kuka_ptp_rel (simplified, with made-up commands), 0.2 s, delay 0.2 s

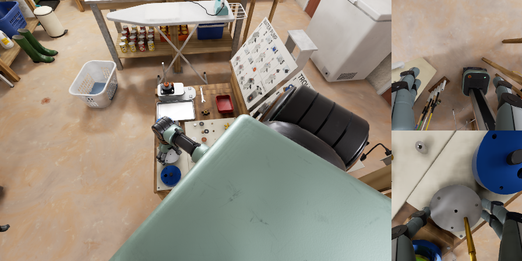R joints 6 5 76 5 -82 -92, 448 -275 853, 0 0 -100, -2 100 0, 88, tips 0 -55 146, 12 50 147, -12 50 147. L joints 30 15 84 14 -114 88, 552 337 1085, 0 0 -100, 0 -100 0, 126, tips 0 75 145, 12 -74 147, -12 -74 147. Torso joints 926. Base. Head -50 57. Camera 100 -53 1674, 35 -42 -84, -76 -64 0

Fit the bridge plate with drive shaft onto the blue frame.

R: PTP_REL {A1 1.32, A2 1.64, A3 6.32, A4 1.66, A5 -7.63, A6 0.63}
R: GRIP(72.6)
L: PTP_REL {A1 0.08, A2 -0.06, A3 -0.14, A4 -0.09, A5 0.04, A6 -0.04}
